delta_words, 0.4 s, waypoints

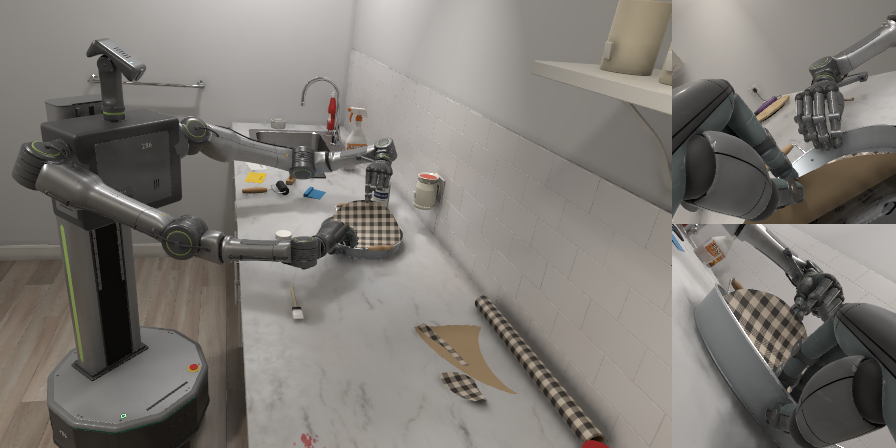R 82 726 1407, 52 69 49, 14 -64 75, 1, tips 18 49 147, 25 69 149, 4 67 150, -15 68 145, -33 66 130. L 165 633 1610, -12 83 -54, 19 56 81, 0, tips 18 -47 149, 20 -62 150, 7 -54 74, -12 -51 67, -26 -50 61. Camera 1667, 4 42 91, 100 -8 0

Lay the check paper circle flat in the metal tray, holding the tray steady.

R right 1 tipaway 0 close 1t500510497i500497499m501494497r500498499l500500500 L right 3 down 37 away 14 tipaway 5 tipright 1 open 1t500485495i502514495m500500500r500500500l501500500
